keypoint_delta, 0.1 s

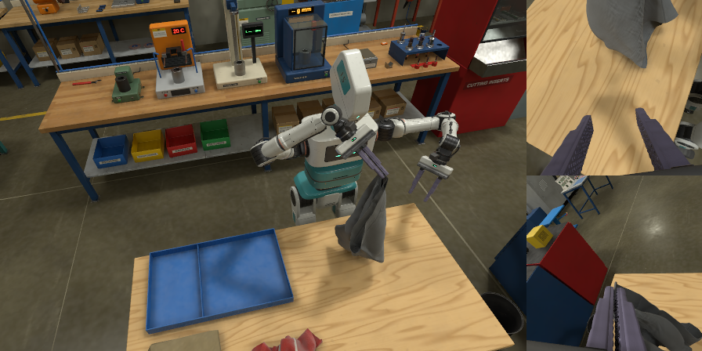R 366 771 768, 63 56 -53, -77 54 -34, 4. L 652 1115 968, -35 88 -33, -70 0 72, 60. Base. Camera 1386, -3 70 71, 100 4 0

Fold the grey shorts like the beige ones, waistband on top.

R500489504498501497491509501 L498503503495495492495494492 B500500500
